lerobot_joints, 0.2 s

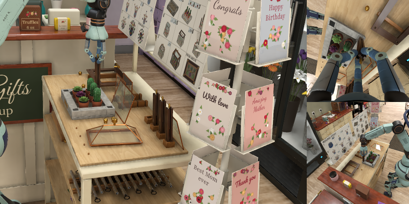R joints -25 22 89 -4 64 28, 459 214 1039, -3 -2 -100, 100 -3 -3, 13, tips 0 -9 147, 15 9 149, -15 9 149. Torso joints 266. Base. Camera 3 -1603 1617, 35 86 -38, 93 -35 7
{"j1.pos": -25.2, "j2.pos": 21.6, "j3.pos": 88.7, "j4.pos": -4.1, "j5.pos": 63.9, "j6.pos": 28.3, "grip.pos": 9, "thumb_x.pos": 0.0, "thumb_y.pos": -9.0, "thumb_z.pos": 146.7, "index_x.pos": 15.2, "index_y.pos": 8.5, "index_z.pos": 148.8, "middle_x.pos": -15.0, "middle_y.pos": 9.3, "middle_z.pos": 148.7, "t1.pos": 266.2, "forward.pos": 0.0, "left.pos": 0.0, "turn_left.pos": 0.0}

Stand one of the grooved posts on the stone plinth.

{"j1.pos": -25.1, "j2.pos": 22.0, "j3.pos": 89.6, "j4.pos": -4.2, "j5.pos": 62.6, "j6.pos": 28.4, "grip.pos": 0, "thumb_x.pos": 0.0, "thumb_y.pos": -9.0, "thumb_z.pos": 146.7, "index_x.pos": -1.5, "index_y.pos": 6.1, "index_z.pos": 142.0, "middle_x.pos": 1.2, "middle_y.pos": 7.7, "middle_z.pos": 142.3, "t1.pos": 266.2, "forward.pos": -0.2, "left.pos": 0.2, "turn_left.pos": 0.0}
